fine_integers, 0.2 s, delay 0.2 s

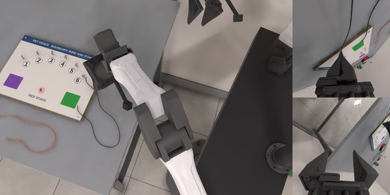R 369 -306 899, 41 38 -83, 50 67 55, 75. L 567 65 831, 60 20 -78, 22 89 40, 0. Camera 234 311 1635, 19 -34 -92, -88 -48 0
36936,-30570,89904,9159,26080,7453,7500,56736,6483,83079,4542,24667,4295,0

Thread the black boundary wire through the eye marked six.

36929,-30570,89901,9175,26086,7458,7500,57376,6499,82839,4547,24718,4265,0
